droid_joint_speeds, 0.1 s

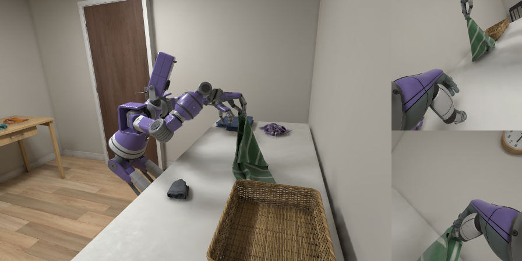R joints 120 38 -48 87 57 -66 22, 702 -150 1117, 47 17 -87, 82 28 50, 0, tips 15 43 124, 23 55 127, 6 44 122, -13 47 121. L joints 133 85 -91 119 89 -44 7, 523 272 933, 22 -13 -97, -84 48 -26, 47, tips 15 -16 124, 21 -78 125, 4 -78 125, -13 -78 122. Torso joints 290. Base. Camera 892 -1336 1393, -34 89 -30, 94 34 -5

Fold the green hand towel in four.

[0.24, -0.25, 0.11, -0.13, 0.03, 0.03, -0.05, 1.00, 0.000, 0.000, 0.000, 0.000, 0.000, 0.000, 0.000, 0.000, 0.000, 0.000, 0.000, 0.000, 0.00, 0.00, 0.00, 0.00, 0.00, 0.00, -0.01, 0.51, 0.000, 0.000, 0.000, 0.000, 0.000, 0.000, 0.000, 0.000, 0.000, 0.000, 0.000, 0.000, 0.000, 0.000, 0.000, 0.00]
